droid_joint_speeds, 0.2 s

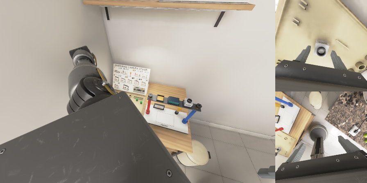R joints 128 28 -92 137 -74 35 -156, 351 -160 536, 0 0 -100, 0 -100 0, 110. L joints 45 86 -129 96 -7 -9 68, 117 618 57, 0 0 -100, 43 90 0, 68. Torso joints 919. Base. Head 58 49. Camera 92 66 832, 35 56 -75, 85 -53 0

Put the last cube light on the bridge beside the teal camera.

[0.01, 0.01, 0.01, 0.03, 0.01, 0.01, 0.02, 0.00, -0.62, -0.20, 0.46, -0.22, 0.16, 0.03, 0.05, 0.38, 0.000, 0.000, 0.000, 0.00, 0.00, 0.00]
